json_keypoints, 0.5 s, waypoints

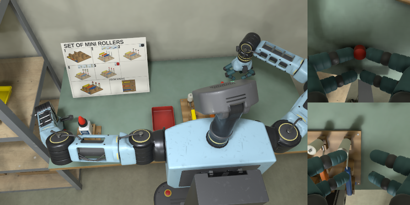R 471 -222 1018, 0 0 -100, 0 -100 0, 28, tips 19 -22 109, 19 22 109, -19 22 109, -19 -22 109. L 332 656 833, 0 0 -100, -97 -26 0, 11, tips 19 15 108, 19 -13 108, -19 -9 106, -19 9 106. Base. Camera -270 203 1992, 54 -2 -84, -7 -100 -2
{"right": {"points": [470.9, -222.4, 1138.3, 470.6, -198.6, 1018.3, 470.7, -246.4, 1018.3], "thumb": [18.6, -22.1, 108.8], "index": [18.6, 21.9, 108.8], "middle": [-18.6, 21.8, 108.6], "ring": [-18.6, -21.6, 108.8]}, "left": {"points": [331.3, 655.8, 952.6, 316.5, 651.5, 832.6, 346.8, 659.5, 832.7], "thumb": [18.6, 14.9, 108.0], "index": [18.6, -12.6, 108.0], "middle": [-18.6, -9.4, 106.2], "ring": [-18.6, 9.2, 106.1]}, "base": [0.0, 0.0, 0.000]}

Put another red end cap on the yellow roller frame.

{"right": {"points": [470.4, -221.9, 1138.4, 470.3, -198.4, 1018.3, 470.5, -246.6, 1018.6], "thumb": [18.6, -21.5, 108.7], "index": [18.6, 22.8, 108.7], "middle": [-18.6, 21.6, 108.4], "ring": [-18.6, -21.4, 108.6]}, "left": {"points": [351.2, 629.0, 1028.1, 341.6, 627.3, 908.1, 361.4, 629.9, 908.1], "thumb": [18.6, 11.7, 106.5], "index": [18.6, -7.0, 104.6], "middle": [-18.6, -7.3, 104.7], "ring": [-18.6, 7.1, 104.7]}, "base": [-0.1, -0.3, 0.000]}
